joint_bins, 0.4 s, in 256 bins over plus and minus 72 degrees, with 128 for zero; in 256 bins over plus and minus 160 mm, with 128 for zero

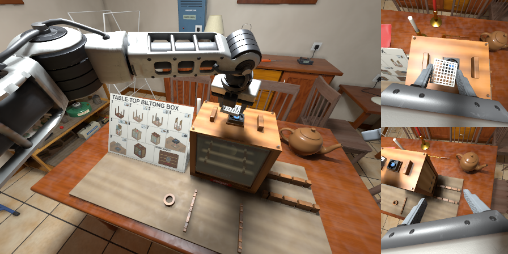R joints 115 105 -89 128 -88 80 15, 359 -399 405, 56 9 -82, 17 -99 0, 90. L joints 101 0 -94 78 -106 73 58, 525 -110 357, 49 -17 -85, -40 -92 -5, 56. Torso joints 486. Base. Camera 125 4 608, 76 4 -65, 5 -100 0

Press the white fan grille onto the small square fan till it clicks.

128 128 128 128 128 128 128 208 124 112 124 108 125 129 135 106 128 128 128 128
